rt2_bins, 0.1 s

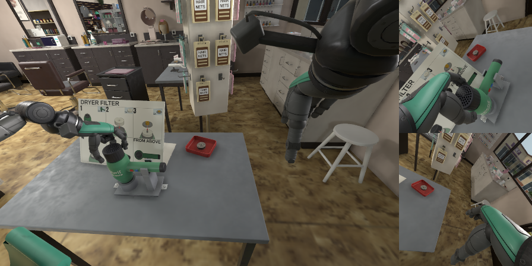R 424 -24 355, 0 0 -100, 100 0 0, 96, tips 15 -12 123, 21 106 124, 4 106 125, -13 107 122, -28 104 102. L 396 468 188, -1 0 -100, -97 24 1, 65, tips 16 -7 124, 24 -87 125, 7 -87 125, -10 -40 66, -22 -39 60. Base. Camera 144 34 541, 74 33 -59, 37 -93 -5

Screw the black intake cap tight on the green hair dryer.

0 128 128 128 128 128 128 0 128 128 128 128 128 128 128 128 128 128 128 128 128 128 128 128 128 128 129 128 166 83 128 128 128 128 128 128 128 128 128 128 128 128 128 128 128 128 128 128
